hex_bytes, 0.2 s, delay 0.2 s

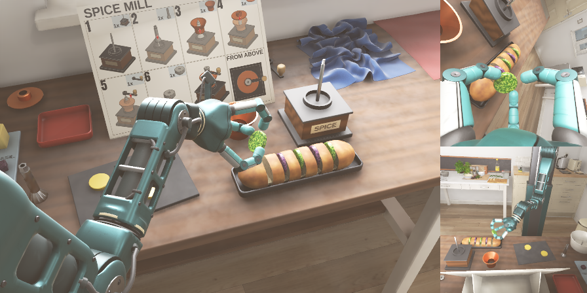R 63 554 594, 84 48 24, 46 -41 -79, 41, tips 0 -32 137, 19 11 134, -28 16 138. Base. Camera 681, -2 70 71, 100 3 0

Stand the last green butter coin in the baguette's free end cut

7C67FA8747E18247FBD1180080C7F48008008008107FE7FE800800800
